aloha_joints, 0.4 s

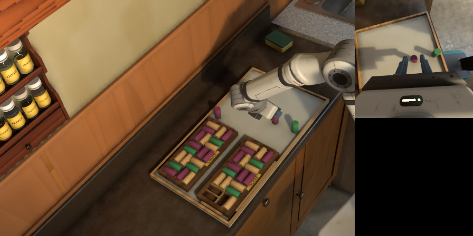R joints -14 21 114 -42 63 131, 511 -27 989, -1 -62 -79, -100 3 -1, 33. Torso joints 475. Base. Camera -170 787 2174, 56 -36 -74, -66 -74 -14
[-0.238, 0.375, 1.993, -0.731, 1.100, 2.290, 0.30, 0.475, 0.000, 0.000, 0.000]

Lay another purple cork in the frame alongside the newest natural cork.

[-0.238, 0.420, 2.015, -0.754, 1.050, 2.340, 0.30, 0.475, 0.000, 0.000, 0.000]
